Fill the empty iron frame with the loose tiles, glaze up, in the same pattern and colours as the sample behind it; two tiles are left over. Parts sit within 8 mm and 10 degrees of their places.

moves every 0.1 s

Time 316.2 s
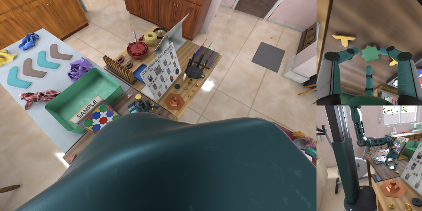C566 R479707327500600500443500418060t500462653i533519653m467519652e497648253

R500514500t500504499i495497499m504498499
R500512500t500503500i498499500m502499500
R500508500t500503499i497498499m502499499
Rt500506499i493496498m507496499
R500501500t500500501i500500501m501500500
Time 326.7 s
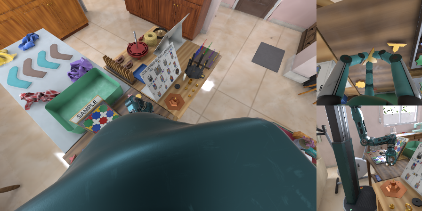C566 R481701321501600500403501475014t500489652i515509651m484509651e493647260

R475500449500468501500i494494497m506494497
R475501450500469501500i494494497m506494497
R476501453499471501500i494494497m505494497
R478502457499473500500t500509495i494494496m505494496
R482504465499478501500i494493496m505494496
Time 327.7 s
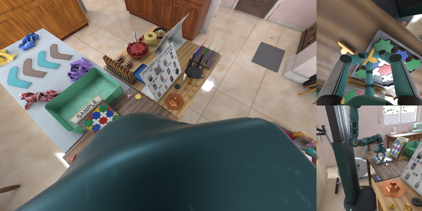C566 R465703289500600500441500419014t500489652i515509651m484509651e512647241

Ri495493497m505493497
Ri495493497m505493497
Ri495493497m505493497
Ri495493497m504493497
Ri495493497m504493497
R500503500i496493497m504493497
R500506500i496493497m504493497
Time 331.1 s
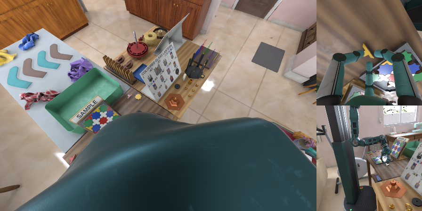C566 R470705305500600500462500407030t500477652i520512652m480511652e507647240

R501503505
R501502502
hold
hold
hold
R500506500500499500500
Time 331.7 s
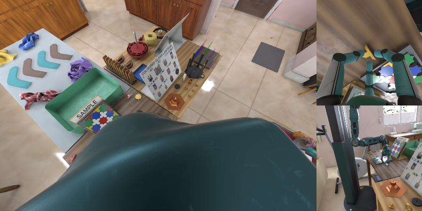C566 R470706306500600500463500407030t500477652i520512652m480511652e506647240

R500512499t500502500i498499500m501499500
R500514499t500503499i496498499m504498499
R500512500t500502500i499499500m501499500
R500507500t500502499i498499499m502499499
R500503500t500505499i495497498m505497498
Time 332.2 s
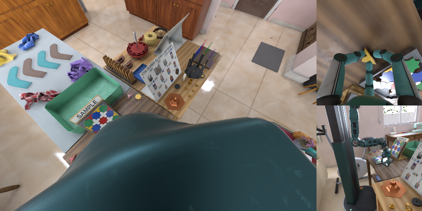C566 R470711306500600500464500407022t500480652i517510651m483510651e507647240

R500501500t500504501i497498501m503498501
Rt500503501
Rt500497500i498499501m497502501
Ri496498500
Ri495497500
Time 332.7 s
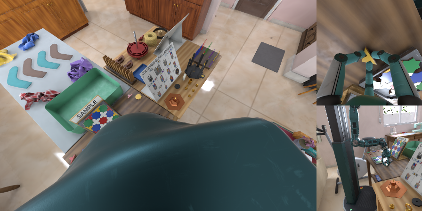C566 R470711306500600500464500407021t500479652i513507652m482510652e506647240

Rt500499500
Ri496497500
Ri499499499m501500500
Rt500503499i495497497m505497498
Rt500507498i491495495m509495496
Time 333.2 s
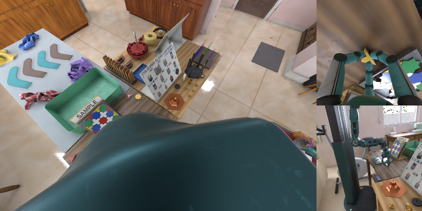C566 R470711306500600500464500407018t500480652i510506652m483510652e506647240

Rt500508497i489494494m511494495
Ri489494494
hold
hold
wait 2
R500497500
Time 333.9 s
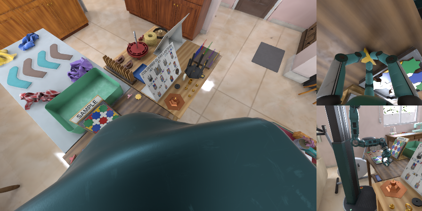C566 R470711306500600500464500407015t500482651i510506652m485509651e506647240

R500493499
R499487496
R498484492500499500500
R496484483500497500500
R494485473499496499500
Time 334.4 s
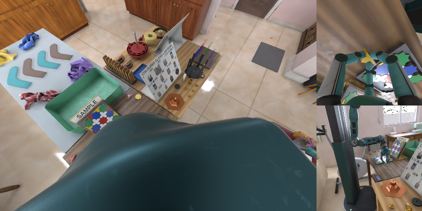C566 R469705301500600500466500406015t500482651i510506652m485509651e509647238

R491488462498494498500
R490491453497493498500
R489496447499492500500
R488499444501492502500
R488502445501492502500
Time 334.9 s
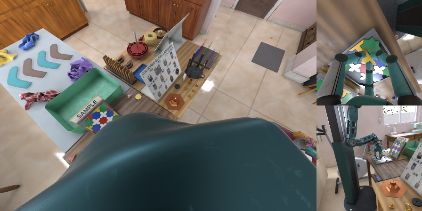C566 R463701276501600501479501402015t500482651i510506652m485509651e522644241

R489502449499492501500
R490503457498493500500
R492504465498495500500
R494504475499497500500
R496503483499498500500
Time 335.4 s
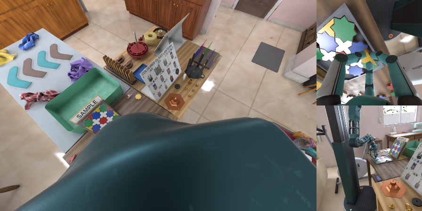C566 R460703258500600501488501401015t500482651i510506652m485509651e522645253

R498502490
R499501495499499500500
hold
hold
hold
R500503500
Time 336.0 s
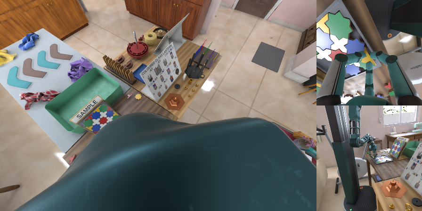C566 R459703256500600500490500401015t500482651i510506652m485509651e521645254

R500507501
R500508501
R499506500
R499504500
Rt500504498i492495495m506497497
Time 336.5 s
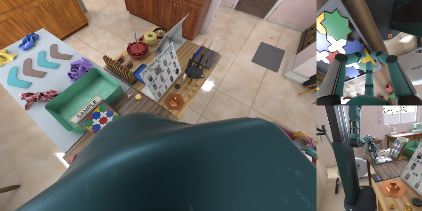C566 R459707256500600500490500401015t500482651i510506652m485509651e521645254

Rt500501499i497498498m502499499
Rt500499500i501500500m499500500
Rt500499500i501501500m499501500
Rt500498500i501501500m498501500
Rt500498500i501501500
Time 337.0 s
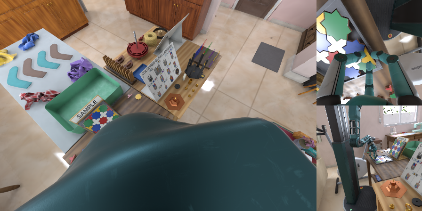C566 R459706256500600500490500401018t500480651i512507653m483510651e521645254

hold
hold
Ri503502499
Rt500500501i506504500m500500501
hold
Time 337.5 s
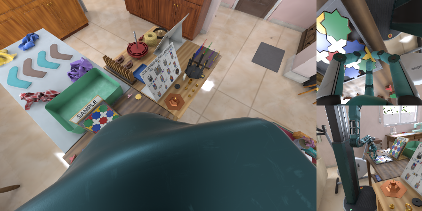C566 R459706256500600500490500401022t500479652i515508652m482510652e521645254

Rm499500501
hold
R499499500
R496496499500499500500
R491492499500497500500
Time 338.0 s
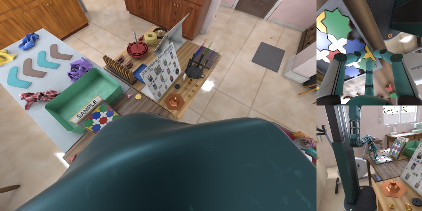C566 R458705256500600500490500400026t500479652i519511653m482511652e520645254

R481490498500493500500
R471491497500490500500t500497500i502501500m497501500
R459494496500486500500t500492500i507504500m493504500
R450496495500483500500t500486500i512507500m488507500
R446497494500481500500t500486500i513507500m487507500
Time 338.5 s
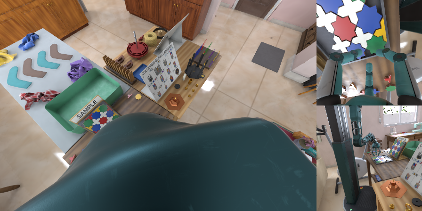C566 R439702254501600500514500401045t500468652i526515653m474515653e507647250

R448498494500481501500
R456499495500484501500
R464500496500487501500
R475500497500491501500
R484499498500494501500
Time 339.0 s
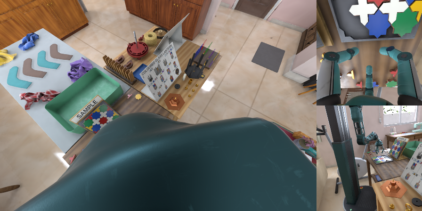C566 R420702252500600500537500407060t500462652i533519653m467519653e491648247

R492499499
R496500500500499500500
hold
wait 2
R501499500
Re501505500
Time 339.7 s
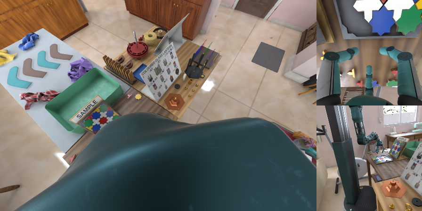C566 R418702251500600500538500408060t500462652i533519653m467519653e490647247

Re500511500
R500500500e499515500
Re498515500
R499500500e498513500
Re499509500
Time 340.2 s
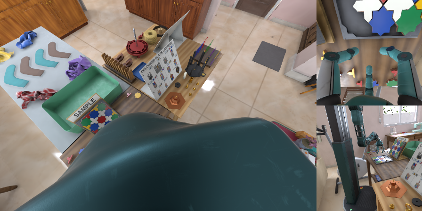C566 R418695251500600500538500408060t500462652i533519653m467519653e489647247

hold
hold
hold
hold
R497500500
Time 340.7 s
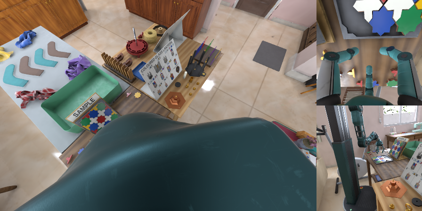C566 R418694251500600500538500408060t500462652i533519653m467519653e489647247

R492500500500499500500
R484500500500498500500
R476501500500497500500
R466500500500496500500
R457500500500495500500
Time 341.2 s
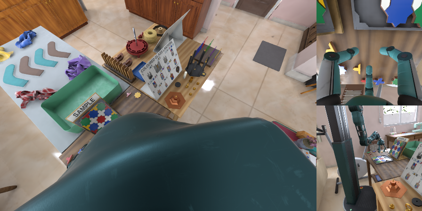C566 R406694251501600500543500410060t500462652i533519653m467519653e480646246

R450499500500494501500
R448500500500494501500
R450501501500494501500
R454503500500494501500
R462505500500495501500
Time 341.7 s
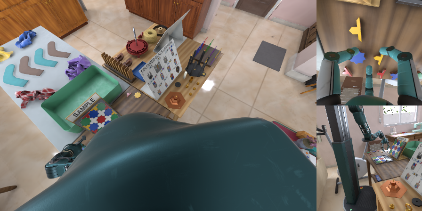C566 R381695251500600500552500415060t500462652i533519653m467519653e458637244

R471507500500497501500
R480507500500498501500
R486506500
R492504500
R497502500500499500500
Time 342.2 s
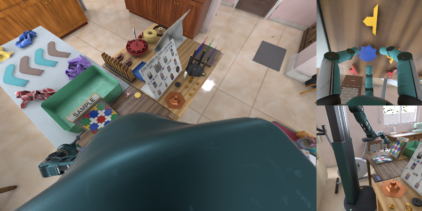C566 R373698251500600500554500416060t500462652i533519653m467519653e447630243

hold
hold
R500506500
R500512500i499499500m501500500
R500514500t500504500i495497499m505497499
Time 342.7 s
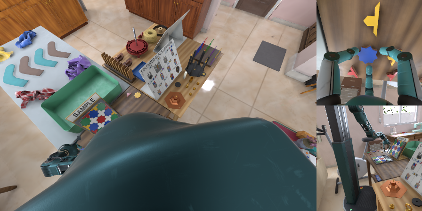C566 R372701251500600500555500417059t500462652i533519653m467519653e446630243

R500512500t500502500i498499500m502499500
R500507500t500502499i497498499m503498499
R500503500t500506498i492495498m507496498
Rt500501500i499500500m501500500
Rt500499501
Rt500502500i496498499m504498499
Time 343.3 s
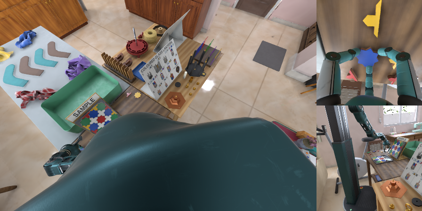C566 R372704251500600500555500417050t500466652i529516652m471517652e445629243

Rt500507498i490494497m509495497
Rt500510497i486492495m513492495
hold
Rm512493496
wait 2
R500497500
R501493501
R504487501
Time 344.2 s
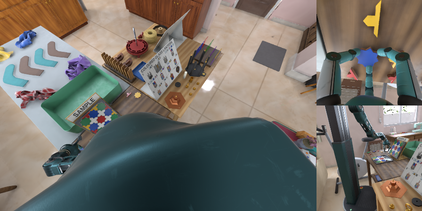C566 R373702252500600500555500417048t500467652i527516652m472516651e446629243

R509484501
R517483502500499500500
R525485504
R536489508500499500500
R544493512500498500500
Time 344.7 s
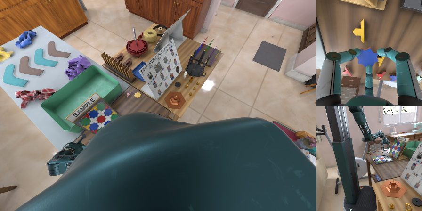C566 R385695254499600500556500417048t500467652i527516652m472516651e459638245

R550496516
R552498520500498499500
R552500524500498499500
R550500528500497500500
R548500531
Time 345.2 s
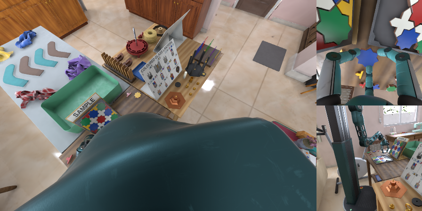C566 R411694266499600500560500420048t500467652i527516652m472516651e485647249

R546500533500498499500
R542501533500498499500
R536502531
R529503527501499500500
R523503521501499500500
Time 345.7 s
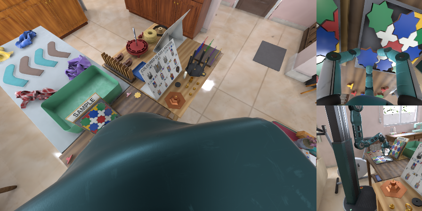C566 R430695281499600499562500422048t500467652i527516652m472516651e502648248

R516503515
R510503510
R505502506501499499500
R503501503
hold
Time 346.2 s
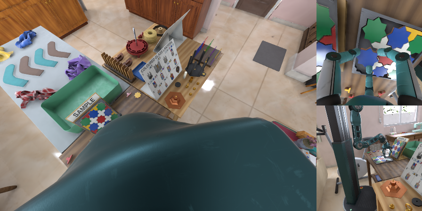C566 R434696285500600500563500422048t500467652i527516652m472516651e505648246

hold
hold
R500503499
R500506499
R500508499
R500506500
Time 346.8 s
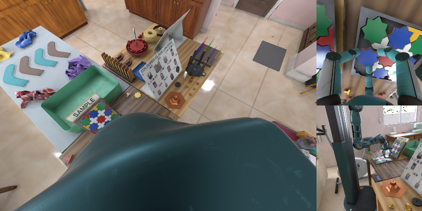C566 R434698285500600500563500422048t500467652i527516652m472516651e506648246

R500504500
R500502500499501501500t500507498i491494497m508495498
Rt500502499i497498499m503498499
R500500500500500500500t500499500i501500500m499500500
Rt500499500i501501500
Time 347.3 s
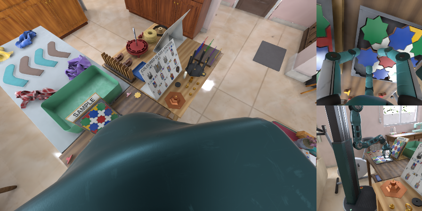C566 R434699285500600500563500422051t500465652i529517652m471517652e506648246

Rt500498500i502501500m499501500
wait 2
Ri502501500m498501500
hold
Rt500499501
Rm499501501
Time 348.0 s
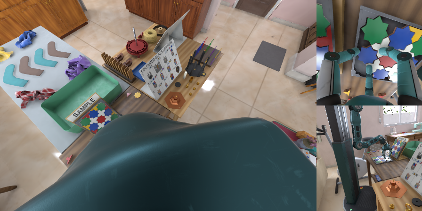C566 R434699285500600500563500422056t500463652i531518652m469518652e506648246

R500499499
R500495496500499500500i501500500
R500492492500497500500
R498490484500493500500
R497491475500488500500t500503500i498499501m503498500
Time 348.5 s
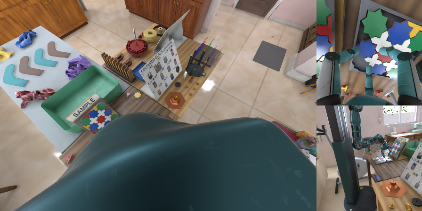C566 R433696280500600500568500426057t500463653i532519652m468518653e507648246

R496493464500484500500t500509500i493496501m508496500
R494496456500480500500t500513500i490494500m511494500
R493498449499477500500t500506500i495497500m504498500
R493499445499476500500t500505499i494496498m506496498
R493499443499475500500t500503500i498499500m502499500
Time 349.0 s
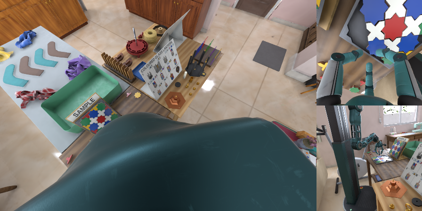C566 R431694256500600501590500457036t500474652i523513652m477513652e511647248

R493500442499474500500t500502499i498499499m502499499
R493500443499474500500t500505498i494496498m506496498
R493500443499475500500t500501500i500500501m500500501
R493502447499477500500t500504499i496498499m504498499
R493504451498479500500t500499501i501501501m499501501
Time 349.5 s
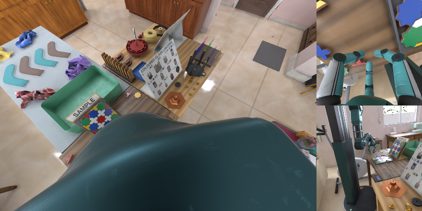C566 R427695228500600501600500499027t500479651i520511652m481511652e506648251

R494506459498482500500t500501500i497498499m503498499
R496507468499486500500t500498501i501500501m499501501
R497507478499490500500
R498505485499493500500
R499504493
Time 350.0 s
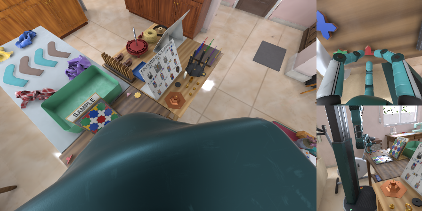C566 R426698214500600500598500519029t500477652i520511652m480511652e501648249

R499502497
hold
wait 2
R501507500500499500500
R501513500
R501515500t500503499i495497498m505497498
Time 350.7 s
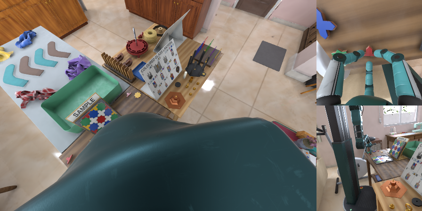C566 R426701214500600500598500520029t500477652i520511652m480511652e501648249

R500512500t500502500i498499500m502499500
R500507500i498499499m502499499
R500503500t500504499i495497498m505497498
R500501500t500503501i497498501m503498501
Rt500504500
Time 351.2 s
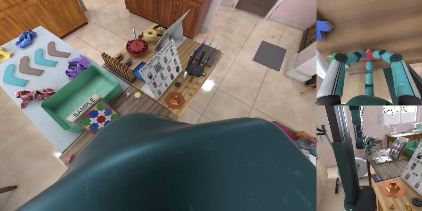C566 R426704214500600500598500520019t500481652i515509651m486508651e501648250

Rt500498501i503502502m501499502
Ri503502500m504498500
Rm505497500
Rm505497500
Rm505497500
